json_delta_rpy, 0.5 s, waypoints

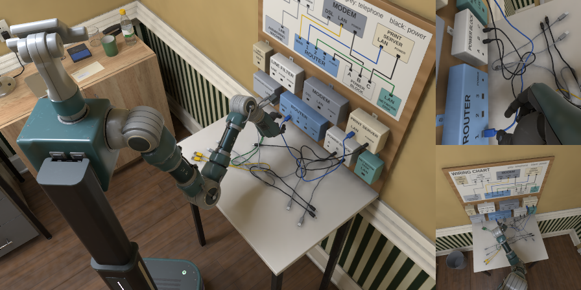R 411 -555 154, 75 -43 -51, -66 -39 -64, 12, tips 16 28 124, 15 66 125, 6 44 74, -10 40 66, -22 39 59. Base. Camera -626 -485 1248, 64 11 -76, 8 -99 -8

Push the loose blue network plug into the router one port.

{"arm": {"position": {"x": 12.0, "y": 12.1, "z": 9.8}, "rotation": {"roll": -11.7, "pitch": 18.2, "yaw": 2.4}, "grip": 0.13, "thumb": {"thumb_x": -0.1, "thumb_y": -0.1, "thumb_z": 0.0}, "index": {"index_x": -0.2, "index_y": -0.1, "index_z": 0.0}, "middle": {"middle_x": 0.0, "middle_y": 0.0, "middle_z": -0.1}, "ring": {"ring_x": 0.0, "ring_y": 0.0, "ring_z": -0.2}, "little": {"little_x": 0.5, "little_y": 0.2, "little_z": -0.7}}}
